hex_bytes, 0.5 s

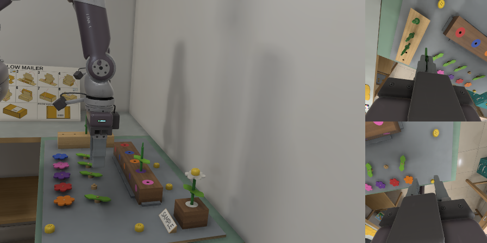R -177 308 772, 0 100 0, 35 0 -94, 40. L -307 307 1293, -1 100 0, 62 1 -78, 7. Base. Camera 491, 2 25 97, 100 -10 0

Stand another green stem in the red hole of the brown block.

7FB8037FF80080080091EAB6C418AE8027EEAA1FFF800800800
